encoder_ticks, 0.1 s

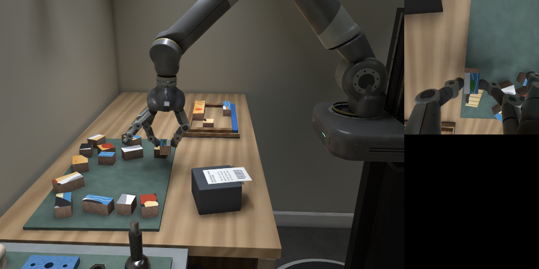R joints 5 32 7 102 -19 51 -15, 625 7 91, 5 0 -100, 99 11 5, 30, tips 0 -28 176, 30 117 163, 0 25 178, -30 116 164. Torso joints 764. Base. Camera 457 1046 527, 5 -93 -37, -100 -5 0
2108,2411,2132,3204,1835,2630,1878,30,0,-28,176,30,117,163,0,25,178,-30,116,164,764,0,0,2048

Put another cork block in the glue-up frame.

2109,2380,2087,3235,1863,2627,1987,15,0,-26,176,30,116,164,0,21,177,-30,117,163,764,0,0,2048
